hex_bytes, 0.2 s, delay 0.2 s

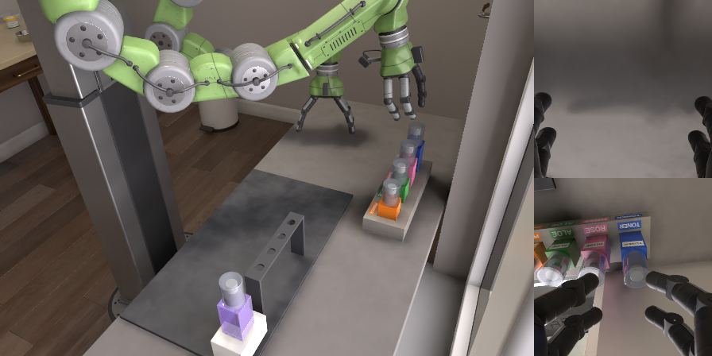R 288 496 908, 27 95 -14, 54 -3 84, 42, tips 18 -29 147, 18 29 147, -18 29 147, -18 -29 147. L 125 652 1115, -3 98 -17, 98 0 -18, 126, tips 18 74 147, 18 -74 147, -18 -74 147, -18 74 147. Base. Camera 1453, -4 59 80, 100 6 0

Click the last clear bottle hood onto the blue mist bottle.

97F63676B7EA7167948BB8007D580080081F80080081F8008007DB8007FD7FB7FD800800800000800800800800800800800800800800800800800800800
